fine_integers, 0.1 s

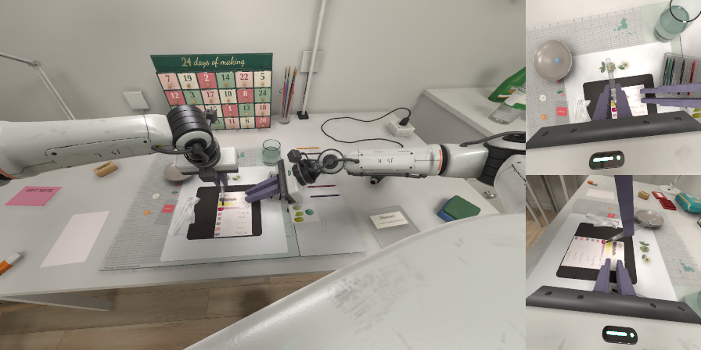R 447 -112 26, 30 77 -56, 93 -36 0, 14. L 499 -42 71, 32 -11 -94, -32 -95 0, 12. Base. Head -22 49. Camera 142 -30 483, 61 -25 -75, -38 -92 0
44660,-11180,2648,-19695,-13552,-10425,1418,49942,-4156,7071,29970,-4978,5254,1157,0,0,0,-3911,8512

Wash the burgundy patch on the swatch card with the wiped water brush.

44583,-11212,2400,-19730,-13574,-10351,1418,49266,-6581,7071,29969,-4966,5259,904,-14,1,0,-3909,8508
